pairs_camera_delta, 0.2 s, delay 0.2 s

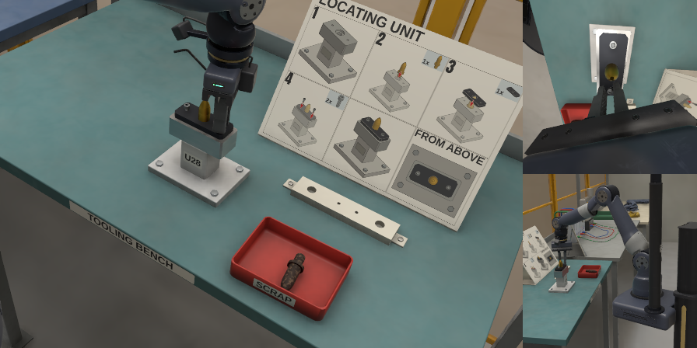R -66 -87 964, -13 73 67, 20 -64 74, 15. Base. Camera 723, 13 -73 -67

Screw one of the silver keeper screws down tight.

position x=+1 y=+0 z=+0 rotation rx=+7.3 ry=-41.0 rz=-36.9 | base forward=+0 left=+0 turn_left=+0.0
